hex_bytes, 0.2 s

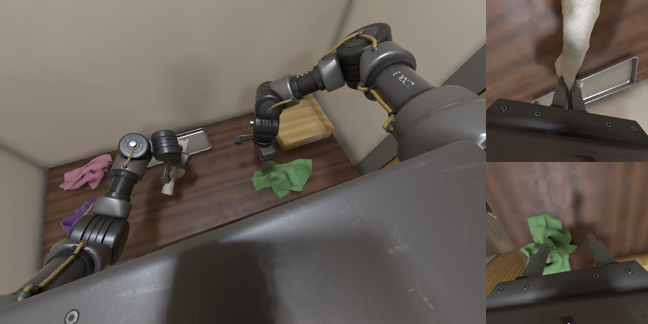R 67 719 392, -1 100 0, -33 0 94, 70. L -250 725 366, -14 97 21, -94 -19 29, 6. Base. Camera 820, 0 89 46, 100 0 0

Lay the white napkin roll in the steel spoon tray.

8008008008008008005D07E48478107CA7B89BCF45800800800
